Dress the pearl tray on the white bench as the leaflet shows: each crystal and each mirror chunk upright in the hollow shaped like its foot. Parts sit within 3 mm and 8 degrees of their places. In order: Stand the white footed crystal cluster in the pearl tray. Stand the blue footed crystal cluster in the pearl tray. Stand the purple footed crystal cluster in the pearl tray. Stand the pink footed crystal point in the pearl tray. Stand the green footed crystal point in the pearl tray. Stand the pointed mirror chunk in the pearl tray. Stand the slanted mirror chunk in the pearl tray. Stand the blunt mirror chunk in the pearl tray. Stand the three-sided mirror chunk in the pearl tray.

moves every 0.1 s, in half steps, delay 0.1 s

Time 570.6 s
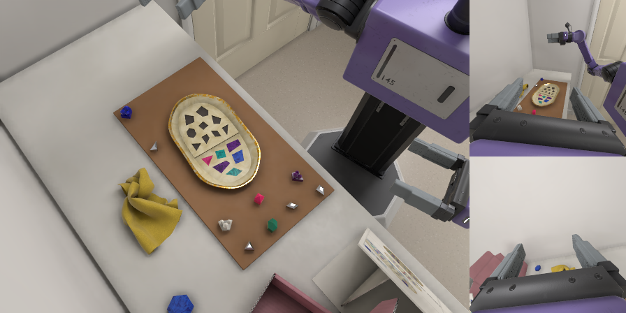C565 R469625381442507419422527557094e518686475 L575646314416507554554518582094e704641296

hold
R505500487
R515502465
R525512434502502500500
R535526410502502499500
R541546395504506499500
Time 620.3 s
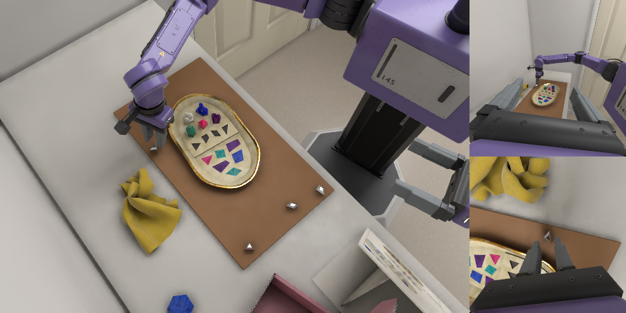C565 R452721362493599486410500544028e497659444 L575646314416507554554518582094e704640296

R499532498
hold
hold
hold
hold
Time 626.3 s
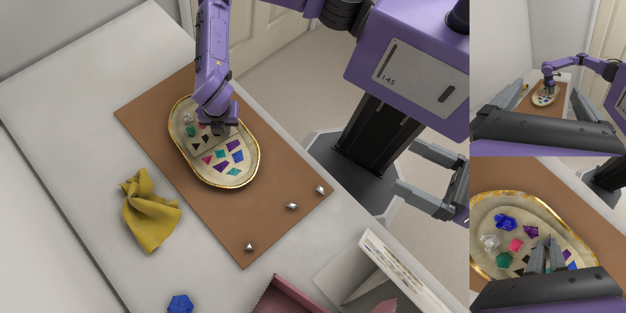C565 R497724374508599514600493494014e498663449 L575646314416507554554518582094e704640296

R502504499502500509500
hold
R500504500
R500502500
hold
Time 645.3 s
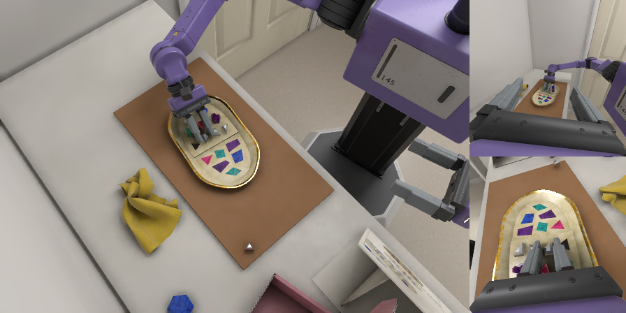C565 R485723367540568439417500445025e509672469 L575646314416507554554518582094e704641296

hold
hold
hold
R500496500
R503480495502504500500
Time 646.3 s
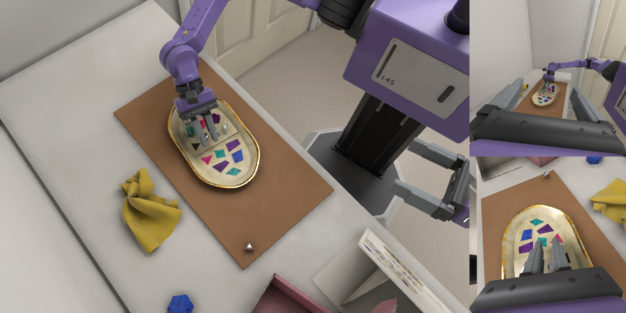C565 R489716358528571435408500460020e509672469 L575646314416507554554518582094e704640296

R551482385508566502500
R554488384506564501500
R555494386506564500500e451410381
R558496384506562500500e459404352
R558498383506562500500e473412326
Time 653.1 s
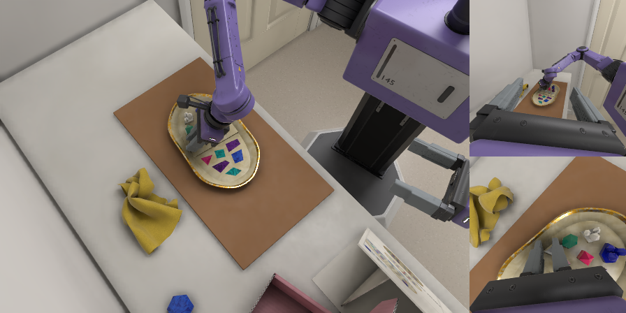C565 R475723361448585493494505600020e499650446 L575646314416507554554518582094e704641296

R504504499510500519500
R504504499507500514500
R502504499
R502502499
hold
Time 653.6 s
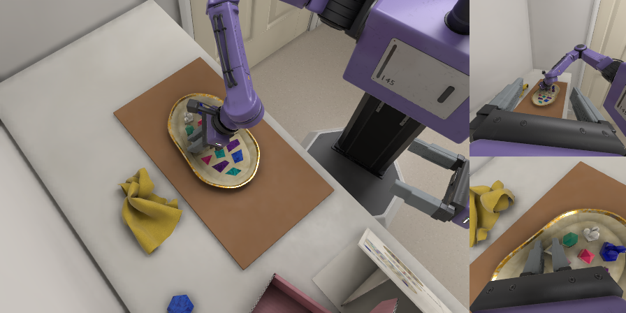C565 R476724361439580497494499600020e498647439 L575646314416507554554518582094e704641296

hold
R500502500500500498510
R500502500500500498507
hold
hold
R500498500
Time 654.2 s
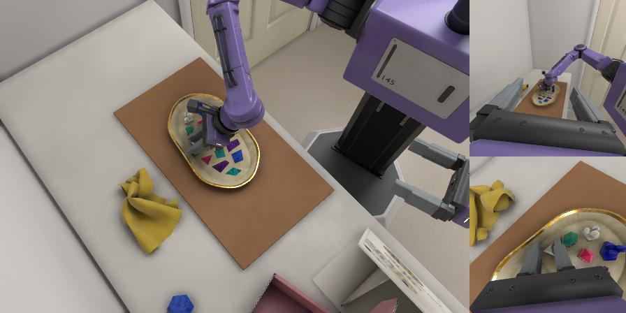C565 R476724361440580497494500600027e498647439 L575646314416507554554518582094e704641296

R502476500
R509450498
R531420493
R559406488
R589408481
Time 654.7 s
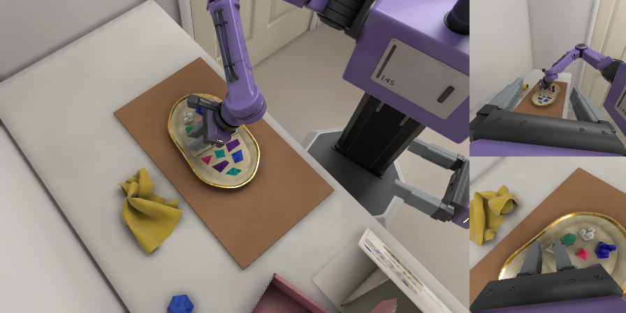C565 R477717361440580497494500600027e499645441 L574646314416507554554518582094e704641296

R613422477
R628444474
R630464473500500500500
R619486476
R597502481
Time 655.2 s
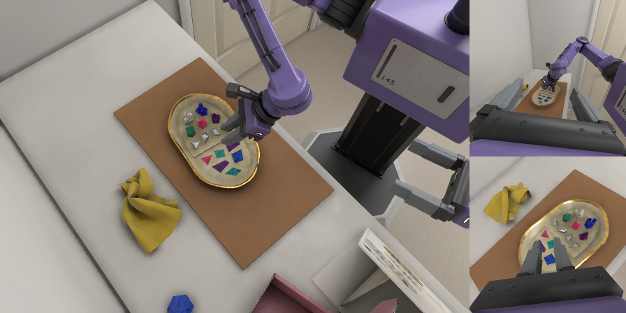C565 R501701356440580497494500600027e502633431 L575646314416507554554518582094e704641296

R563508489
hold
hold
hold
R500502500
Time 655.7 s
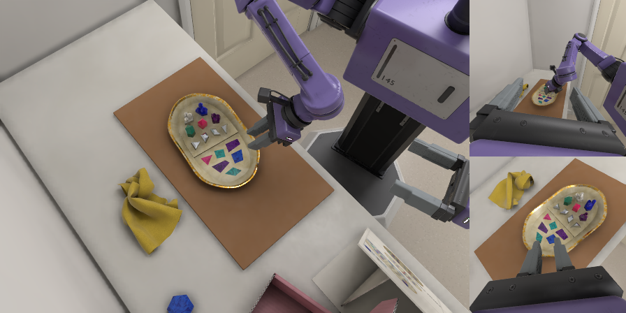C565 R514701353440580497494500600027e504629422 L575647314416507554554518582094e704641296

R500502500500500500540
R500500500500500500540
R500500500500500500540
R500500500500500500535
hold
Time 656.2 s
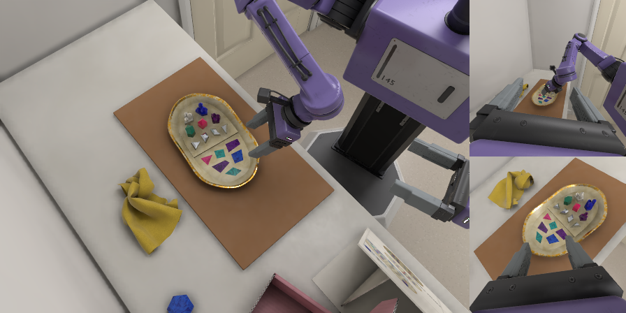C565 R514701353440580497494500600068e504629422 L575646314416507554554518582094e704641296

hold
hold
hold
hold
hold
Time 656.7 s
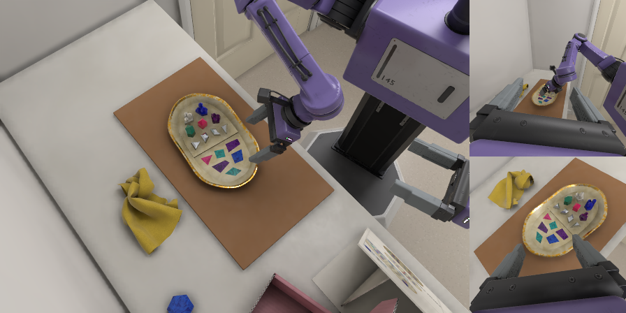C565 R514701353440580497494500600094e504629421 L575646314416507554554518582094e704641296

hold
hold
hold
hold
hold
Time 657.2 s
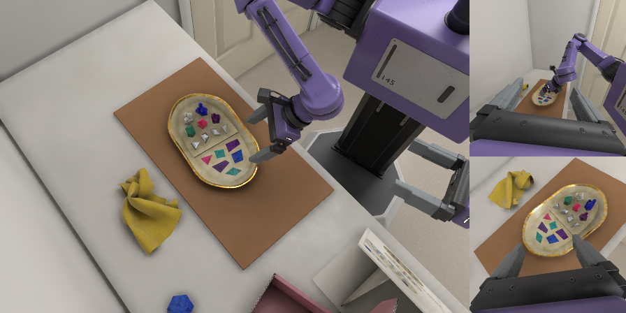C565 R514701353440580497494500600094e504629421 L575646314416507554554518582094e704641296

done
